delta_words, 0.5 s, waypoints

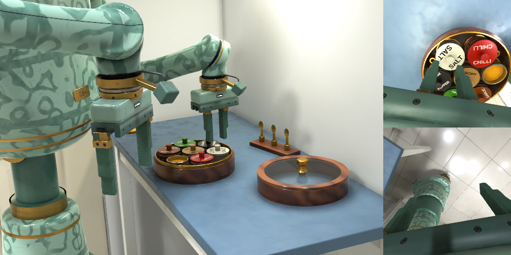R -114 326 859, 0 100 0, -36 0 -93, 110. L 38 460 1437, 1 100 0, -87 1 -50, 29. Base. Camera 550, -2 29 96, 100 5 0

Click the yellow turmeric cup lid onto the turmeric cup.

R right 0 L left 21 up 17 away 74 ccw 4 B500500500
